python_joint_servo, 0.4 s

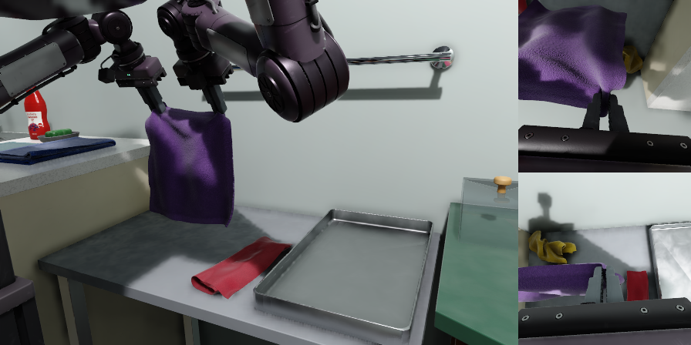R joints 23 10 -52 108 -16 -95 69, 477 34 1038, 54 -1 -84, -1 -100 0, 5. L joints -10 0 4 128 -34 -85 31, 469 204 1039, 53 0 -85, 0 100 0, 10. Torso joints 870. Base. Camera -257 -432 1104, 86 44 -25, 44 -90 -4
right.servo_j([0.406, 0.179, -0.913, 1.888, -0.281, -1.657, 1.208])
right.gripper.move(0.005)
left.servo_j([-0.172, 0.004, 0.066, 2.232, -0.601, -1.487, 0.547])
left.gripper.move(0.010)
torso.move(0.870)
base.move(0.000, 0.000, 0.000)

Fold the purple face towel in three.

right.servo_j([0.469, 0.152, -1.083, 1.818, -0.236, -1.646, 1.327])
left.servo_j([-0.280, -0.099, 0.239, 2.262, -0.658, -1.387, 0.411])
left.gripper.move(0.008)
